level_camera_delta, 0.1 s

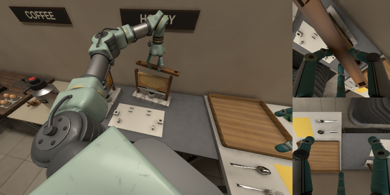R 434 279 102, 0 100 0, -75 0 66, 142, tips 0 -82 147, 71 41 147, -71 41 147. L 65 340 591, 1 100 1, 51 -1 86, 47, tips 0 32 147, 26 -17 147, -27 -17 147. Base. Head 41 47. Camera 676, 0 73 68, 100 0 0

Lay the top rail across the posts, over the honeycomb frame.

R500500500500500500500 L479518516500483500485t500485495i496510497m504509498 B500500500
